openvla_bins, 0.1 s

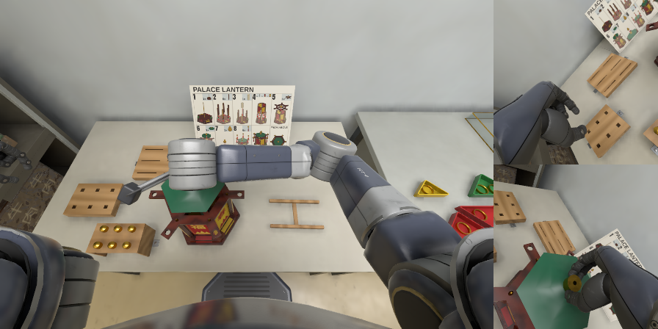R -148 36 502, 0 54 84, -52 -72 46, 21, tips 15 28 124, 24 64 126, 6 65 125, -10 43 56, -22 42 51. L -559 19 479, -1 54 84, -26 81 -52, 11, tips 15 -28 125, 15 -66 126, 6 -43 74, -10 -40 66, -21 -39 60. Base. Head 0 57. Camera 749, 0 -54 -84

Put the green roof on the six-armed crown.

128 131 133 128 128 128 18 128 128 128 128 128 128 128 128 128 128 128 128 128 128 128 128 128 128 128 128 128 28 128 128 128 128 128 128 128 128 128 128 128 128 128 128 128 128 128 128 128 128
